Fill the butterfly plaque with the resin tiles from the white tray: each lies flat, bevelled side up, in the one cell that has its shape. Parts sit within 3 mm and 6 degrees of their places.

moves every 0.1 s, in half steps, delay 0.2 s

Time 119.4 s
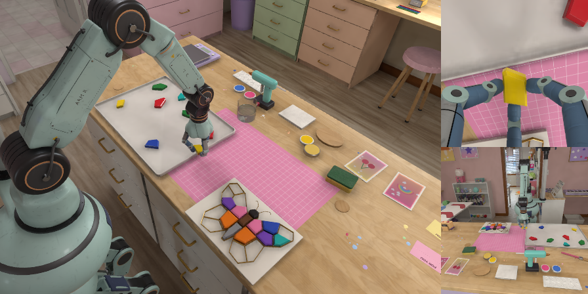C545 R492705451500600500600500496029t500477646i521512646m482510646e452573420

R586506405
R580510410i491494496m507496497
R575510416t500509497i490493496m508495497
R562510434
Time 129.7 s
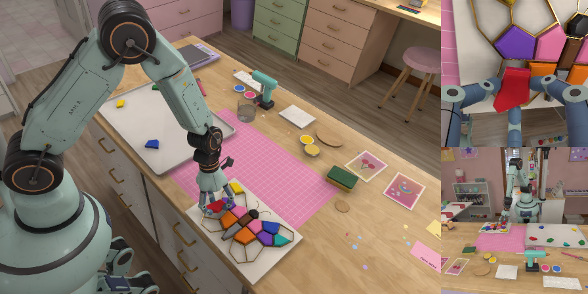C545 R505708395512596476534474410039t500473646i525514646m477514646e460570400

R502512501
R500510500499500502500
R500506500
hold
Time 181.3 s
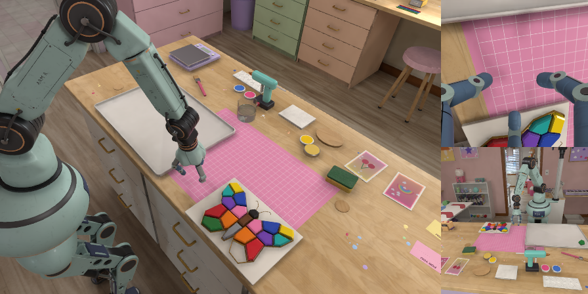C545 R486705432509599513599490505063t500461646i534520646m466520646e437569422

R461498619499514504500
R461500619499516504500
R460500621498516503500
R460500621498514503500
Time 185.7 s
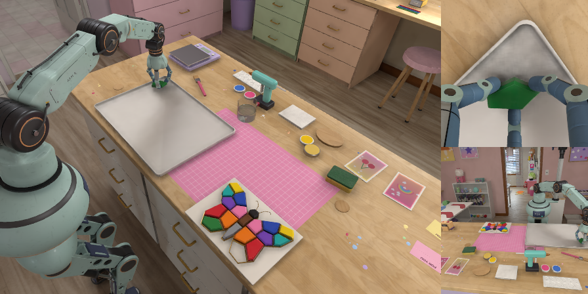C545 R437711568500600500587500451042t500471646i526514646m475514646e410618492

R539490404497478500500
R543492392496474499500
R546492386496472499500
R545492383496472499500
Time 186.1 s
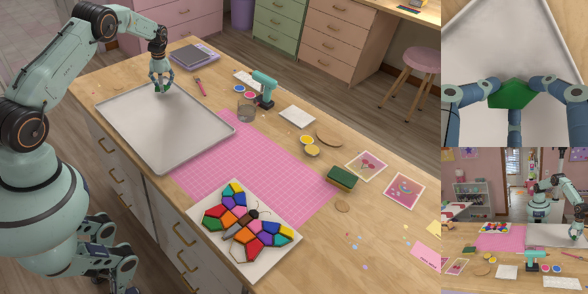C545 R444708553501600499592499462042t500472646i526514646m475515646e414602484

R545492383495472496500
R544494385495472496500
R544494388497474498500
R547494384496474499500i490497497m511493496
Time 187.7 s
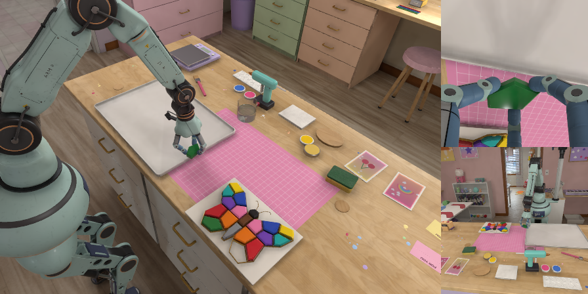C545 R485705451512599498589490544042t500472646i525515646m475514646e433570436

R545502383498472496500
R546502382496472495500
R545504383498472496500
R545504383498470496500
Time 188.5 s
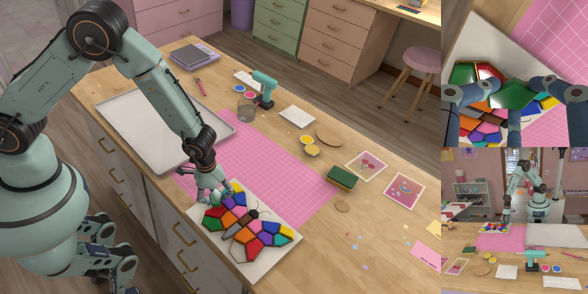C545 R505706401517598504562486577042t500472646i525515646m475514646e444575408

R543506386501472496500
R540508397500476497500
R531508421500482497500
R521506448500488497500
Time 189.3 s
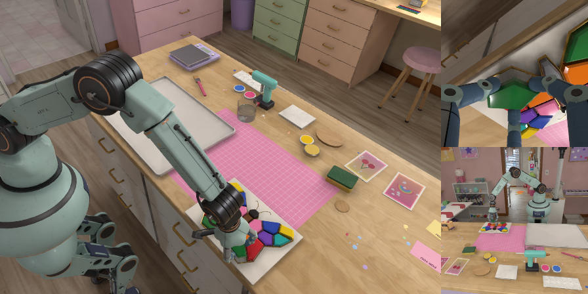C545 R520708363518598511535483592042t500472646i525515646m475514646e452589384

hold
Ri491497497m512493495
R500500503
hold
hold
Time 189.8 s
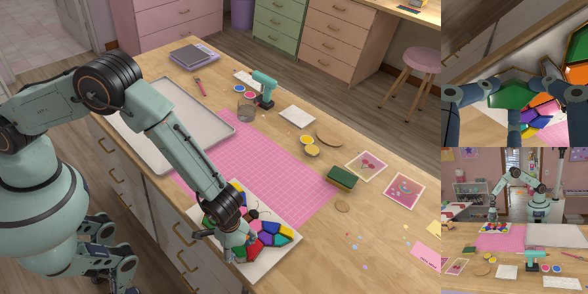C545 R520708363519598511535483592042t500472646i525515646m475514646e451589384

hold
R500510500498500496500
R498520499495498494500
R498522499
R498516499
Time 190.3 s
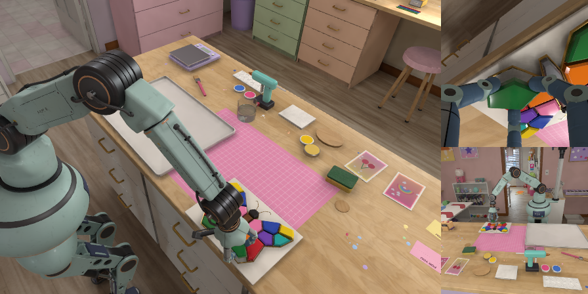C545 R520709363520598510534483592042t500472646i525515646m475514646e452589385

R498508499
hold
hold
R500502500t500503499i496499499m506497498
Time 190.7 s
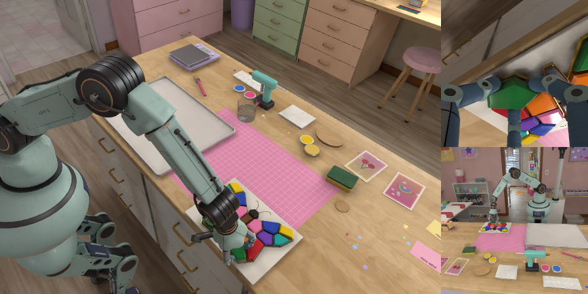C545 R520712363521597509533484593042t500472646i525515646m475514646e452590385

Rt500499500i499500500m501500500
Rt500498500i502501500m498501500
R500496500t500496500i504502500m497502500
R500486500m497502500
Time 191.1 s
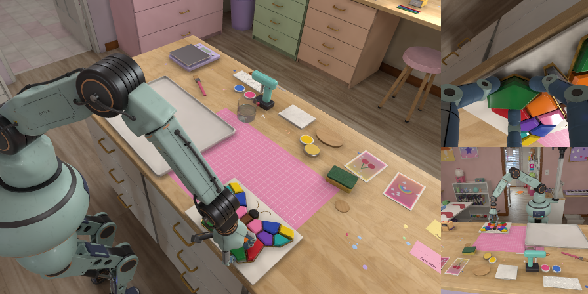C545 R520713363521597509533484593044t500470646i526515646m474515647e452591384

R502476501500502500500t500497500m497502500
R510474510499508502500t500498500
R521478522499514504500
R533488533499522507500
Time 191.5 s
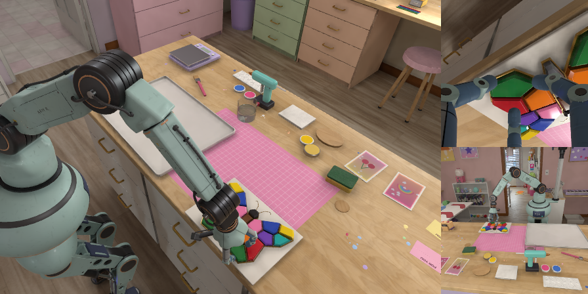C545 R520709363521597508535485593052t500467646i529517646m470517647e451589385

R537496537498526509500t500499501i501501501
R526500525498518506500
hold
R500500500500502500500
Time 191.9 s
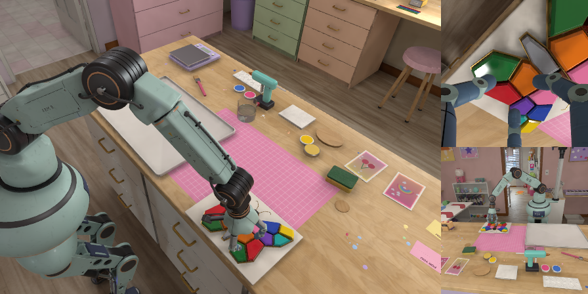C545 R527707370517598504550488586054t500465647i530517646m470517647e453590390

hold
hold
B500499500
B500495501
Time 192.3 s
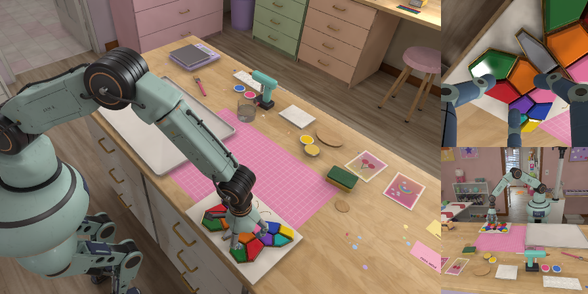C545 R527707370517599503551488585054t500465647i531518647m470517647e454591391

B500488503
B500480504
B500473505
B500470506
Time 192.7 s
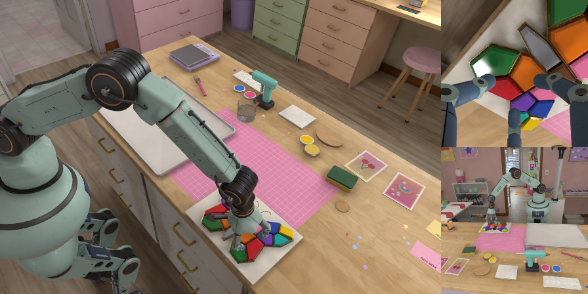C545 R529707369517598503551488585054t500465647i531518647m470517647e456591389

B500472506
B500476505
B500483503
B500491502
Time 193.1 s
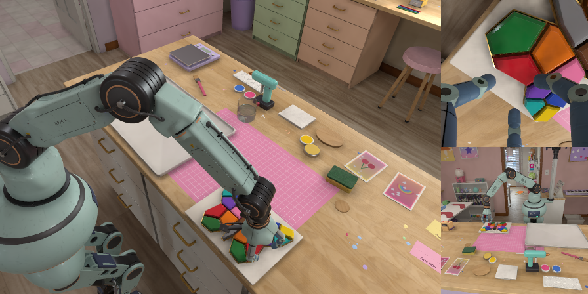C545 R539707361517599504549488586054t500465647i531518647m470517647e464591381

hold
hold
hold
hold
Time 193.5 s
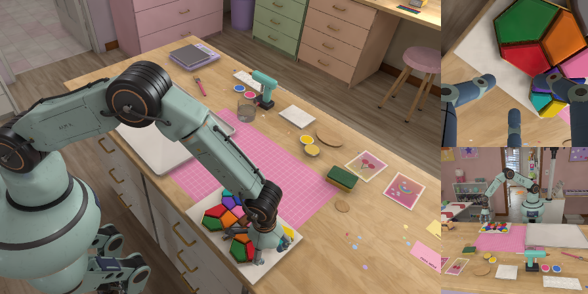C545 R541707359517599504549488587054t500465647i531518647m470517647e467591378

hold
R540498533500532510500t500502500i499499500m501500500
R577498567500564520500t500505499i494497499m505497499
R585508573500568520500t500504500i496498500m504498500
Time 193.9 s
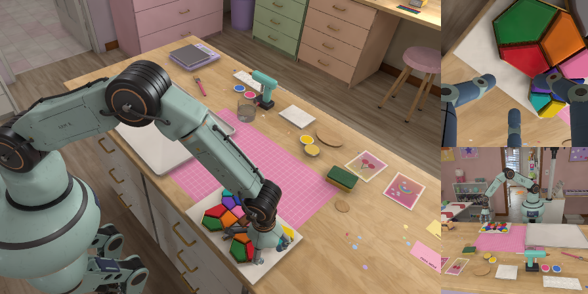C545 R542707360516599504552489585054t500465647i531518647m470517647e467591378

R576518565502562517500t500504499i496497499m504498499
R556516546503548512500
R527510524502526507500t500499500i501500500m500500501
Rt500499500i501501500m499500500
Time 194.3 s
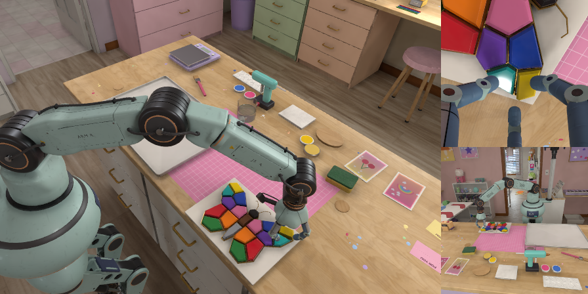C545 R559709375501600499586499551045t500470646i526515646m474515646e477611385

Rm499500501
hold
Rt500510500i491495500m509495500
R502504501t500511500i490494500m511494500
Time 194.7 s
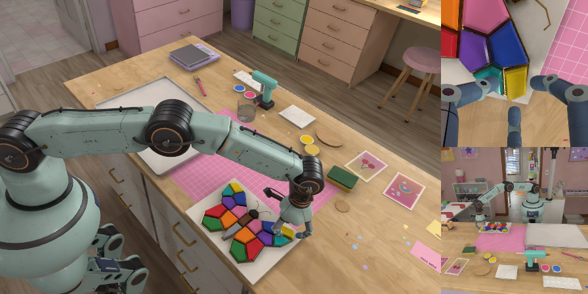C545 R560709377499600500589501545046t500469646i527516646m473515647e479619386

R502506501500498497500t500511500i490494500
R502506501t500502499i497498499m504497498
R502502501500500500500t500502500i498499500m503498499
R500500500t500502500i497498499m504498499
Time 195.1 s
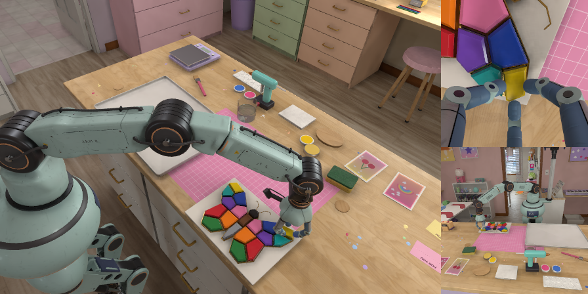C545 R561710377501600500589500546024t500480646i518510646m483510647e479619386

Rt500504499i495497498m506497498
Rt500501501i499499501m500500501
Rt500502500i498499500m501499500
R500492500t500499500i501500500m499501500
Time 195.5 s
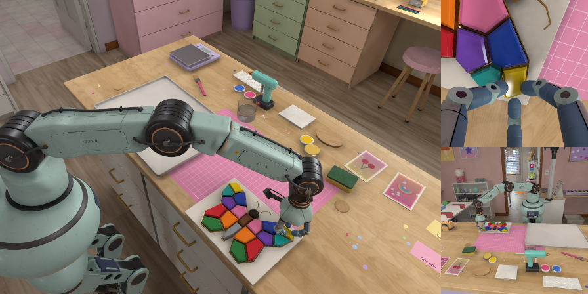C545 R561710377500600500589500546016t500483646i514508645m487507645e479619386

R500472500t500492500i507504500m492505500
R499460502t500481501i517510501m483510501
R494460505t500479500i519511501m480512501
R487464507t500485500
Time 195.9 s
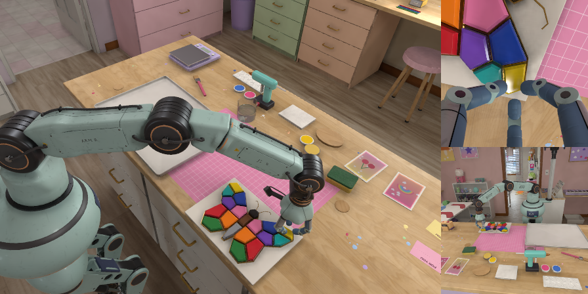C545 R561706377501600500589500546025t500478646i517510646m483510645e479618386

R477464513i508505500
R468462521
R463460525
R458458525
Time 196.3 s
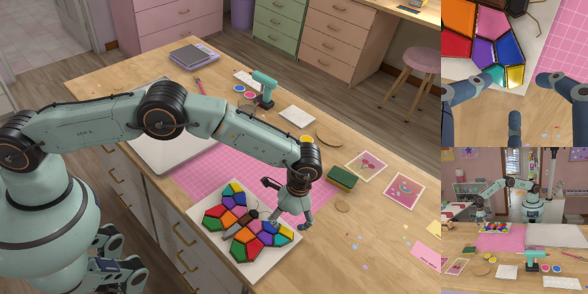C545 R557698379501600500589499545063t500460647i534519647m466520646e476608387

R456458527
R458462525
R459466524
R466472521
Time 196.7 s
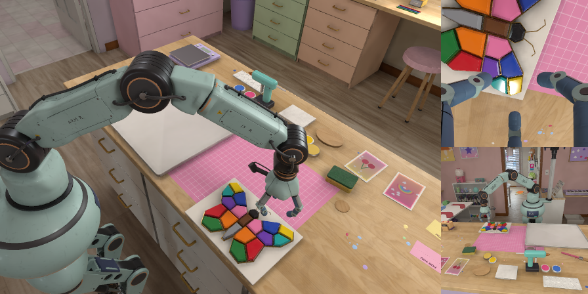C545 R548689385501600500589499546064t500460647i535520647m465520646e470593392

R474482518
R484490511
hold
hold
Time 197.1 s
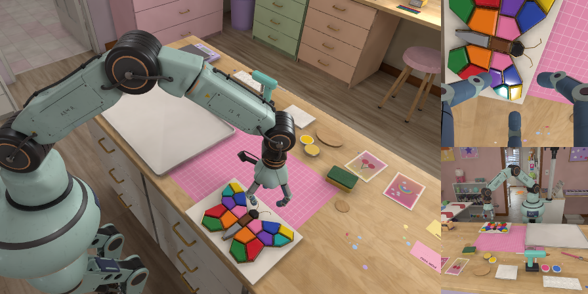C545 R541684389501600500589499546064t500460647i535520647m465520646e464583395

R500500500
hold
hold
hold
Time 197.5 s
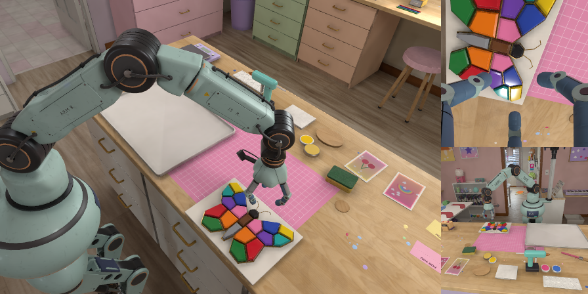C545 R540684389500600500589500545064t500460647i535520647m465520646e463583395

hold
hold
hold
hold
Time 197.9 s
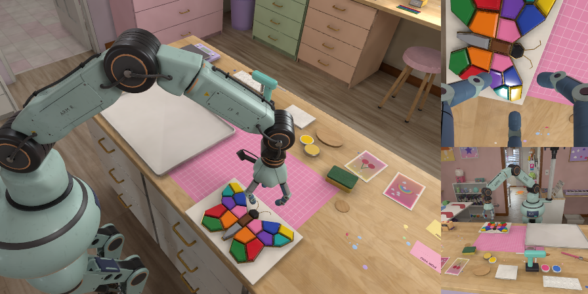C545 R540684389500600500589500546064t500460647i535520647m465520646e463583395

hold
hold
hold
hold
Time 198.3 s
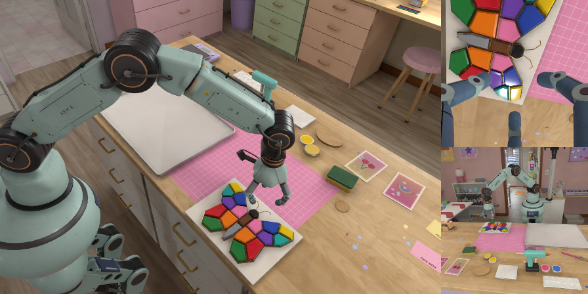C545 R540684389500600500589500546064t500460647i535520647m465520646e463583395

done
